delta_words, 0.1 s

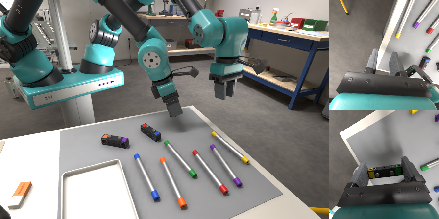R 45 326 607, 39 92 6, 16 0 -99, 80. L 206 267 592, 8 99 -12, -83 0 -56, 31. Camera 398, 2 49 87, 100 -4 0

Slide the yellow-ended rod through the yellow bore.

R left 20 down 1 near 26 ccw 8 tipleft 3 close 10 L left 3 down 5 near 2 cw 1
